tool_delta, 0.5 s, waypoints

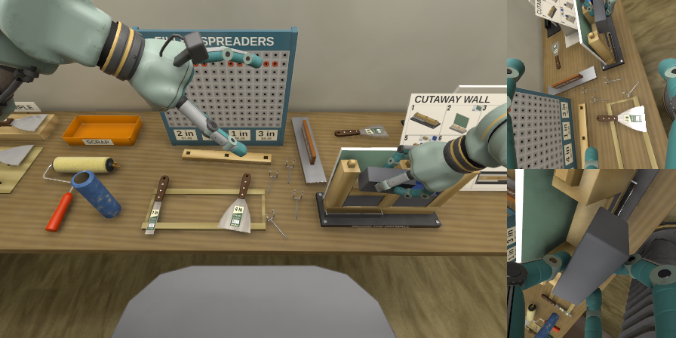R 306 448 319, -24 91 33, -13 31 -94, 42, tips 0 -33 147, 22 16 145, -22 16 145. L -39 251 322, 71 67 22, 20 10 -97, 142, tips 0 82 147, 71 -41 147, -71 -41 147. Base. Head 0 52. Camera 691, 0 78 62, 100 0 0

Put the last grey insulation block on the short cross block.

R501490505497497492485t500510497i496494498m503495498 L500500500 B500500500
